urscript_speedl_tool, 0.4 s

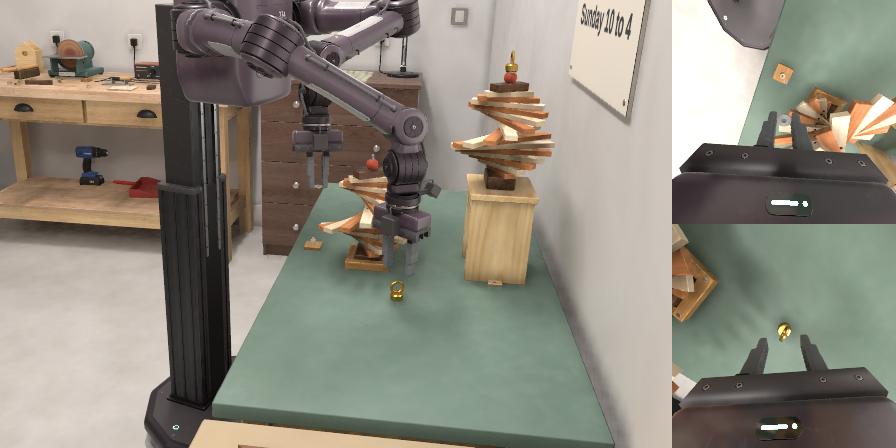R 140 552 1268, 0 100 0, 72 0 -70, 46. L -31 461 1528, 4 98 -19, 98 0 20, 19. Base. Camera 627, 1 34 94, 100 -2 0

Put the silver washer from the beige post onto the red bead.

speedl(in_tool([0.000, 0.000, 0.000, 0.00, 0.00, 0.00]), a=5) # right
rq_move(149) # right
speedl(in_tool([-0.104, 0.114, -0.154, -0.02, 0.03, -0.02]), a=5) # left
rq_move(252) # left
set_base([0.000, 0.000, 0.000])
